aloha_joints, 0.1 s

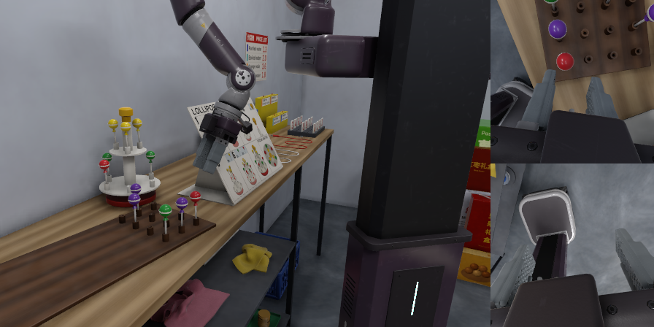R joints 13 26 9 134 0 11 -13, 330 -248 323, 0 0 -100, 0 -100 0, 94. L joints 71 59 39 122 21 -62 29, 64 419 150, -19 42 -89, 91 41 -1, 38. Torso joints 980. Base. Camera -769 512 401, 93 -22 -28, -22 -98 3
[1.244, 1.025, 0.681, 2.126, 0.366, -1.082, 0.507, 0.40, 0.223, 0.455, 0.161, 2.333, 0.006, 0.194, -0.229, 1.00, 0.980, 0.000, 0.000, 0.000]

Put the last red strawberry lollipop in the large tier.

[1.317, 1.131, 0.677, 2.041, 0.326, -1.116, 0.455, 0.40, 0.223, 0.456, 0.159, 2.333, 0.002, 0.195, -0.225, 1.00, 0.980, 0.000, 0.000, 0.000]
